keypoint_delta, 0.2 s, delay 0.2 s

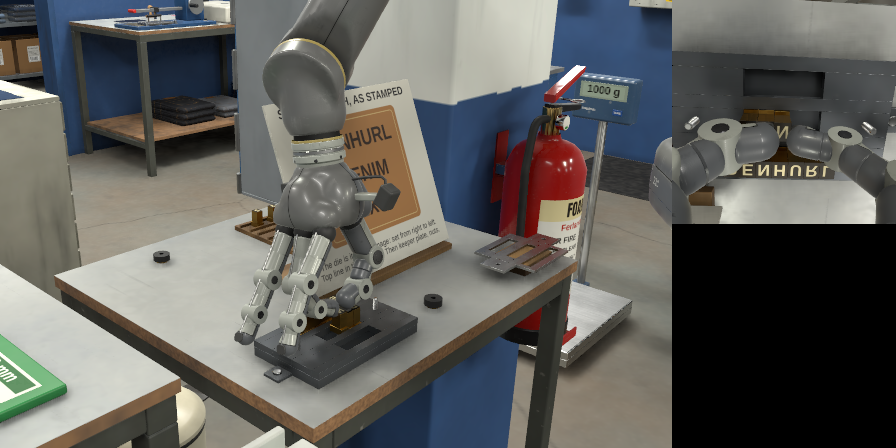R 7 402 776, 13 98 -17, -68 -4 -73, 5, tips 0 -16 158, 30 110 168, 0 12 161, -30 116 164. Base. Camera 446, 0 35 94, 100 -1 0

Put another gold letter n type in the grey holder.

R500500501497500496503500502i500500500r500499500 B500500500
